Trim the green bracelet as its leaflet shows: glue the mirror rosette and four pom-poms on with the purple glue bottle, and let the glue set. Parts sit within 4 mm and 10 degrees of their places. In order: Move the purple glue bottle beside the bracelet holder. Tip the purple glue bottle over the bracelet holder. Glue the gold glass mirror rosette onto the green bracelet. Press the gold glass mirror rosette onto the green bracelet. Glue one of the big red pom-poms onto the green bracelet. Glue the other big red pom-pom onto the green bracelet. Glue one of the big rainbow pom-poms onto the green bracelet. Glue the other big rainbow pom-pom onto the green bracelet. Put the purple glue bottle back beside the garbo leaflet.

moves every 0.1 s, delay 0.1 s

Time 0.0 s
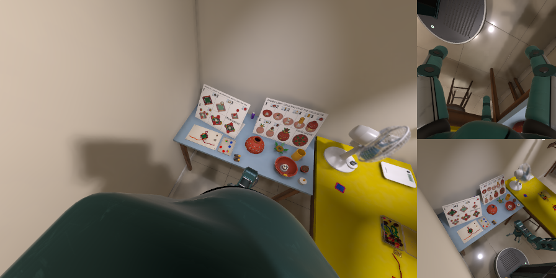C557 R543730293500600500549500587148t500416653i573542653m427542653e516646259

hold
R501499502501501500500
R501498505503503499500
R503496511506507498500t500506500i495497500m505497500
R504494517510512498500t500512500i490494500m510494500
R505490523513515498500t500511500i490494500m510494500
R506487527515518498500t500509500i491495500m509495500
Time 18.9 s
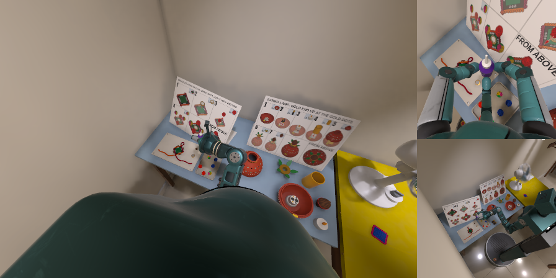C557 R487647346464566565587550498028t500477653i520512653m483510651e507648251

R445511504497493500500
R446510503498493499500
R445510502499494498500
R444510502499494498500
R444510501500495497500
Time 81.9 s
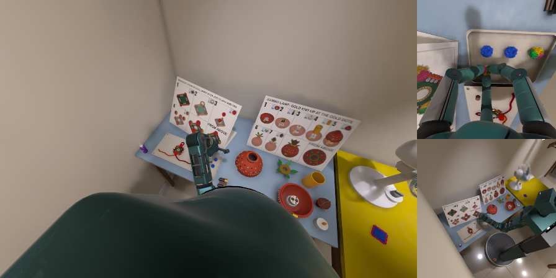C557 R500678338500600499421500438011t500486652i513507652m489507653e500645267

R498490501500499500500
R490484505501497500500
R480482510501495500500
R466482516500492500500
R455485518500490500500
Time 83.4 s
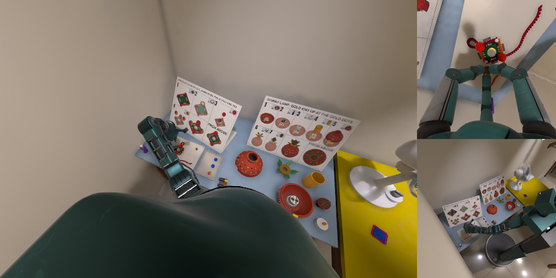C557 R448668352500600500451500413011t500486652i513507652m489506652e476631286

hold
hold
R501507500
R501514500
R501520500
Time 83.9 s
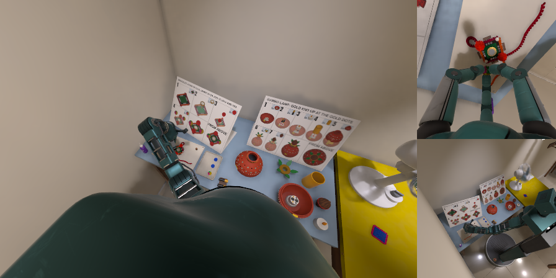C557 R448670352500600500452500412011t500486652i513507651m489506652e476631285

R501521500i498498499
R501516501
R500509501t500502499i498498500m503499499
R500504500t500501500i499499500m501500500
Rt500499500i500500499m499500500
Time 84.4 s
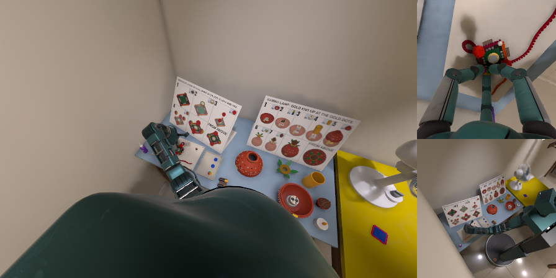C557 R448677353500600500452500413011t500486652i513507652m489507653e477632284

Rt500498500i501501499m499501500
Rt500498500i502501500m498501500
Rt500498500i502501500
Ri502501500
Rt500498500i501500500m498501500
Rm498501500
Ri500500501
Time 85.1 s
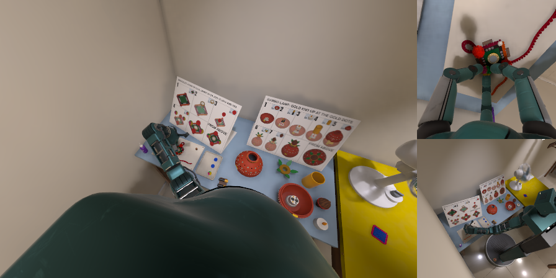C557 R448677353500600500452500413019t500482652i515509652m485509653e477632284

hold
hold
R501494500
R504488498
R515480494501502500500
R528475487502504501500
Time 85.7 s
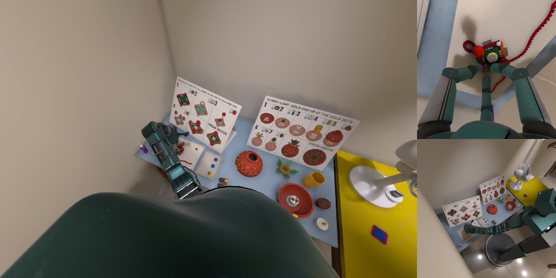C557 R451673351500600501451501413019t500482652i515509653m485509653e478633283

R541477478503506501500
R550484470502506501500
R555490465501507501500
R555494463501507501500
R554498461500507500500
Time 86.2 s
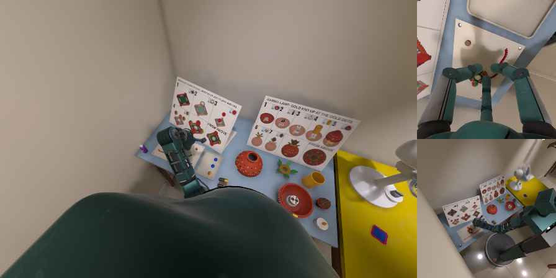C557 R473665338497600506442503419019t500482652i515509653m485509653e489641273

R552501459499508499500
R547506458497508498500
R541511460495507497500
R530511470495505498500
R518508481496503498500
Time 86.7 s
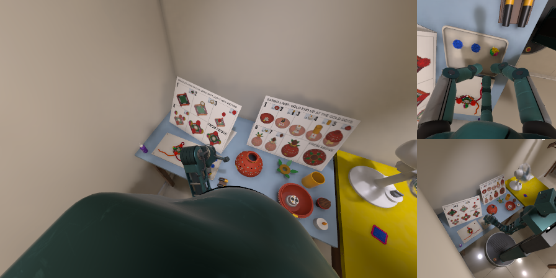C557 R498667317499600502432501427019t500482652i515509653m485509653e502647253

R508504491
hold
hold
hold
R500507500
R500514500
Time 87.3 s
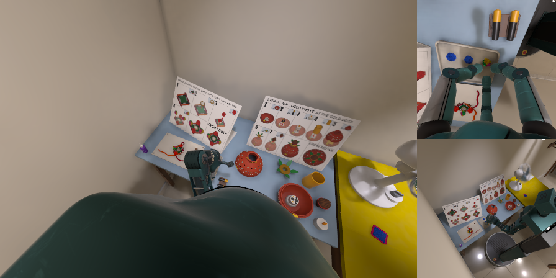C557 R501669314501600500431500428019t500482652i515509653m485509653e504648249

R499520500500500501500
R499521500
R500516500
R500509500
hold
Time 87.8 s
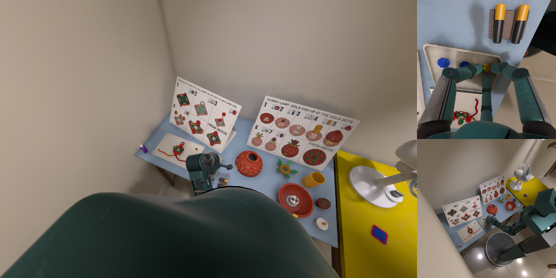C557 R501678314500600500431500428019t500482652i515509653m485509653e505648244

R500501500
hold
Rt500505500i496497500m505497500
hold
Rt500505500i495497500m505497500
Rt500501500i498499499m503498499
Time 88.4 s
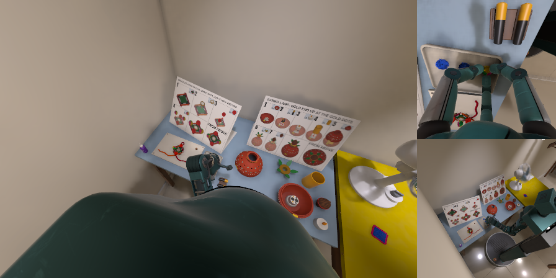C557 R501678314500600500431500428013t500485653i513508653m487507653e505648244

Rt500503498i495497497m506497496
hold
Rm505497497
Ri496498498m504498498
hold
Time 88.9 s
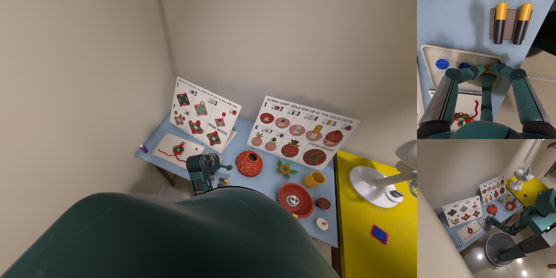C557 R501678314500600500431500428011t500486652i512507652m488507652e505648244

hold
R499494501
R496488502500498500500
R485482507500492501500
R473480514500485502500
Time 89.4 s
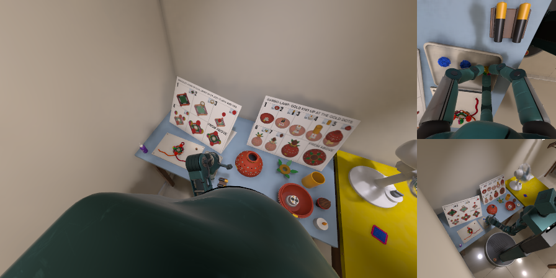C557 R500676314500600500431500427011t500486652i512507652m488507652e505648245

R461482525500478502500
R454486535500473502500
R452489542501472501500
R454491545502474500500
R456495544502475499500
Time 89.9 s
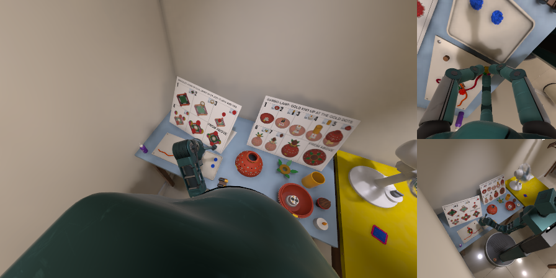C557 R480668329498600499465499406011t500486652i512507652m488507652e497646262

R459500540501477499500
R469504529501483499500
R480505518501489500500
R491503508500494500500
R498501502
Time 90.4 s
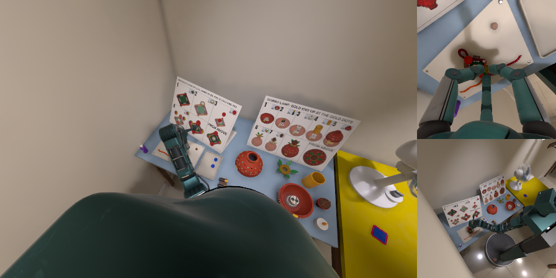C557 R461668347500600500501500400011t500486652i512507652m488507652e488639277

hold
hold
R501506500
R501513500
R501519500
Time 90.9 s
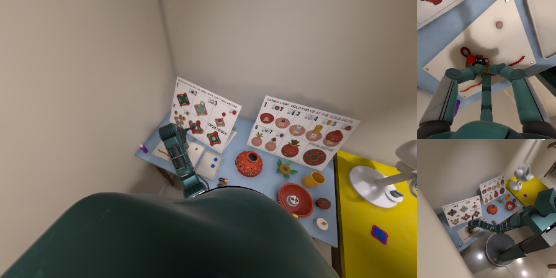C557 R461669347500600500502500400011t500486652i512507652m489507652e489640276

R501521500
R500516500
R500509500i498498499m503498499
R500504500t500501500i499499500m501499500
Rt500499500i501500500m499500500
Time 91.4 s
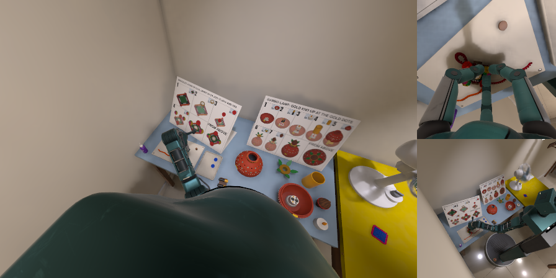C557 R461677347500600500501500400011t500486652i512507652m488507653e490641274

Rt500498500i501501500m499501500
Rt500498500i502501500m498501500
Rt500497500i502501500m498501500
Rt500498500i502501500
Ri502501500m498501500
hold
Rt500499500
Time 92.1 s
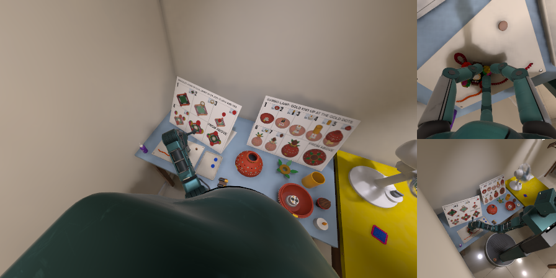C557 R461677347500600500501500400018t500482652i515509653m485509653e490641273

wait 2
R500494500
R499488500500501501500t500498501i502501500m497502500
R497482501501503504500t500492501i507504500m493504500
R493479501501507507500t500487500i511506500m489506500
R487479502501513513500
